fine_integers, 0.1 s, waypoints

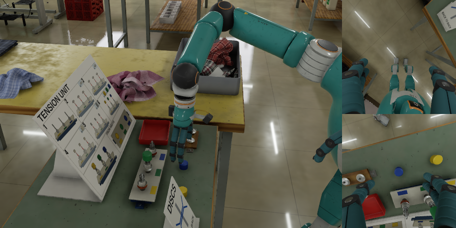R 447 -412 83, 0 0 -100, 85 53 0, 105, tips 0 -62 146, 12 60 147, -12 60 147. L 435 63 284, 0 0 -100, 0 -100 0, 126, tips 0 75 145, 12 -74 147, -12 -74 147. Camera 1033 243 734, -54 -66 -52, -77 63 0
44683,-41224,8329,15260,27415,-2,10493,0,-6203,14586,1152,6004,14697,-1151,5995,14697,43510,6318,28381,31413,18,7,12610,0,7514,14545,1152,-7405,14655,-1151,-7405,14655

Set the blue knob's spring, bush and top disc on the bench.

45385,-42094,10329,11811,29068,5,8939,0,-5603,14586,1151,4904,14697,-1151,4895,14697,43479,6271,28378,31414,13,8,12610,0,7514,14545,1152,-7405,14655,-1152,-7405,14655
